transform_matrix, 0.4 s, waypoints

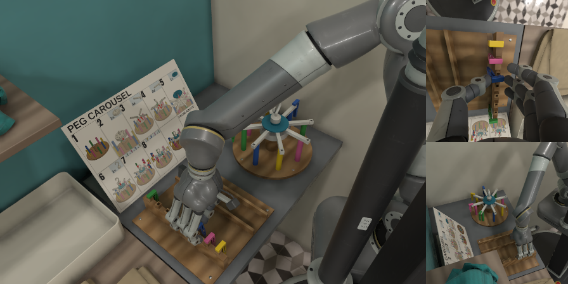R 35 466 105, -15 8 -99, -88 45 17, 26, tips 0 -23 175, 30 29 178, 0 26 183, -30 29 178. Base. Camera -388 292 847, 68 20 -71, 24 -97 -4
matrix: -0.454 -0.879 -0.147 0.035 -0.891 0.447 0.079 0.466 -0.004 0.167 -0.986 0.105; gripper: 0.026; thumb: 0.000 -0.023 0.175; index: 0.030 0.029 0.178; middle: 0.000 0.026 0.183; ring: -0.030 0.029 0.178
base: 0.000 0.000 0.000

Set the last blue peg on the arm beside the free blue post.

matrix: -0.837 -0.542 -0.077 0.045 -0.546 0.837 0.041 0.468 0.042 0.076 -0.996 0.195; gripper: 0.012; thumb: 0.000 -0.018 0.173; index: 0.030 0.030 0.178; middle: 0.000 0.019 0.181; ring: -0.030 0.030 0.178
base: 0.001 0.000 0.000
